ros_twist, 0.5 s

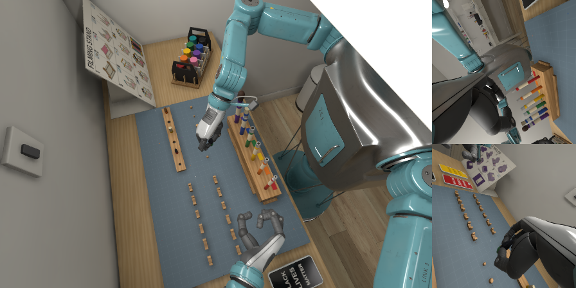R 545 18 134, -1 8 -100, 75 66 4, 1, tips 18 34 105, 20 58 108, 6 43 64. L 454 242 203, 7 -95 -31, 100 7 0, 12, tips 17 -28 107, 18 -66 107, 6 -43 74. Base. Camera 560 313 717, -5 -45 -89, -99 11 0

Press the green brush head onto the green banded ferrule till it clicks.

right_twist: {linear: {x: -0.196, y: -0.029, z: 0.114}, angular: {x: -0.04, y: -0.03, z: 0.00}}
right_gripper: {position: 0.000}
right_thumb: {thumb_x: 0.000, thumb_y: 0.000, thumb_z: 0.000}
right_index: {index_x: 0.000, index_y: 0.000, index_z: 0.000}
right_middle: {middle_x: 0.000, middle_y: 0.002, middle_z: -0.001}
left_twist: {linear: {x: 0.000, y: 0.000, z: 0.000}, angular: {x: 0.00, y: 0.00, z: 0.00}}
left_gripper: {position: 0.011}
left_thumb: {thumb_x: 0.000, thumb_y: 0.000, thumb_z: 0.000}
left_index: {index_x: 0.000, index_y: 0.000, index_z: 0.000}
left_middle: {middle_x: 0.000, middle_y: 0.000, middle_z: 0.000}
cmd_vel: {linear: {x: 0.000, y: 0.000}, angular: {z: 0.000}}
